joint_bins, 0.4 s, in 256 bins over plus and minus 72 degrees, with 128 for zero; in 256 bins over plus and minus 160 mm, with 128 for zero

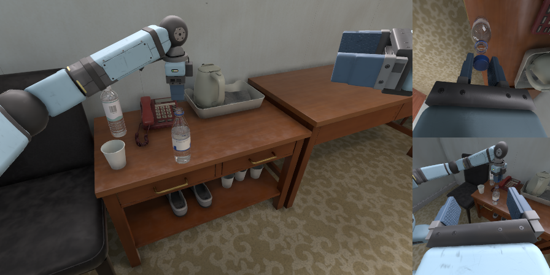R joints 55 22 -30 113 -88 57 -21, 544 -32 1021, 12 99 -7, 99 -11 9, 94. L joints 78 41 -62 79 76 -108 -31, 702 354 828, 0 1 -100, 90 43 0, 31. Torso joints 27. Camera 149 33 1114, 75 31 -58, 38 -93 0

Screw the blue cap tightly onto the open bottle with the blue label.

128 128 128 128 128 128 128 255 132 129 121 128 132 132 210 67 128
